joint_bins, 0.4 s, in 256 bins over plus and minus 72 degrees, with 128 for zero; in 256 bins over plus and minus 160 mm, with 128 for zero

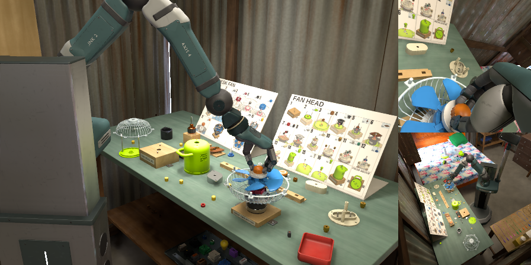R joints 90 35 114 -8 11, 85 -559 160, 11 -3 -99, -14 -99 1, 17, tips 14 31 123, 21 61 124, 4 65 125. Torso joints 713. Base. Camera -898 -452 615, 94 7 -33, 7 -100 0

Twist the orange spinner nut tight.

129 128 130 124 145 6 129 129 128 128 128 128 128 129 128 128 128 128 128
